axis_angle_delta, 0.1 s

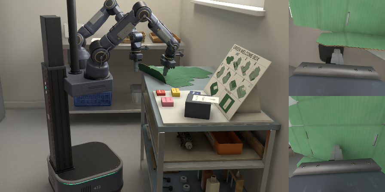R 504 -240 16, 0 34 -94, 1 -94 -34, 0. L 369 -86 21, 0 0 -100, -4 -100 0, 0. Base. Camera -595 -1858 554, 48 81 -34, 87 -50 2

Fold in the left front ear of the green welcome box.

right position: -0.1 0.0 -0.5; rotation: 0.13 0.98 0.15 0.4; gripper: 0.1
left position: 0.1 0.0 0.0
base: 0.0 0.0 0.0
